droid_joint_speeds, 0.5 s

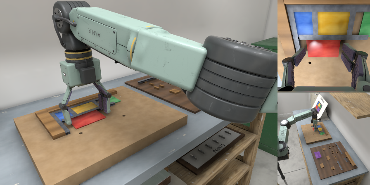R joints -84 104 82 77 79 101 4, 647 405 52, 0 0 -100, 0 -100 0, 94. Torso joints 598. Base. Camera 174 593 313, 73 -57 -39, -62 -78 -3

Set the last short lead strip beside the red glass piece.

[-0.11, 0.10, -0.20, 0.55, 0.05, -0.19, -0.10, 0.22, 0.000, 0.000, 0.000, 0.000]
